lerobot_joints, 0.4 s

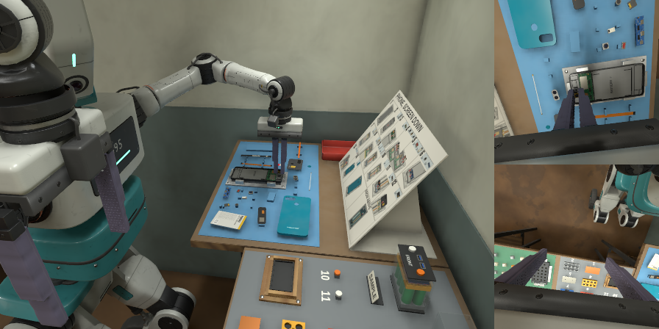R joints 10 134 22 108 -37 101 -152, 292 -330 285, 0 0 -100, 0 100 0, 128. L joints 112 57 -111 96 -78 87 -56, 477 329 39, 0 0 -100, -100 4 0, 9. Torso joints 247. Base. Camera 522 -582 568, -14 86 -49, 99 14 -3
{"right_j1.pos": 9.9, "right_j2.pos": 134.2, "right_j3.pos": 21.8, "right_j4.pos": 107.8, "right_j5.pos": -37.0, "right_j6.pos": 101.1, "right_j7.pos": -151.6, "right_grip.pos": 100, "left_j1.pos": 112.2, "left_j2.pos": 56.8, "left_j3.pos": -111.2, "left_j4.pos": 95.9, "left_j5.pos": -78.5, "left_j6.pos": 86.6, "left_j7.pos": -55.7, "left_grip.pos": 7, "t1.pos": 246.6, "forward.pos": 0.0, "left.pos": 0.0, "turn_left.pos": 0.0}

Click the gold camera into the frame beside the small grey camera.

{"right_j1.pos": 9.9, "right_j2.pos": 134.2, "right_j3.pos": 21.9, "right_j4.pos": 107.8, "right_j5.pos": -37.0, "right_j6.pos": 101.1, "right_j7.pos": -151.6, "right_grip.pos": 100, "left_j1.pos": 111.8, "left_j2.pos": 56.9, "left_j3.pos": -111.2, "left_j4.pos": 95.8, "left_j5.pos": -78.6, "left_j6.pos": 86.3, "left_j7.pos": -56.0, "left_grip.pos": 7, "t1.pos": 246.6, "forward.pos": 0.0, "left.pos": 0.0, "turn_left.pos": 0.0}
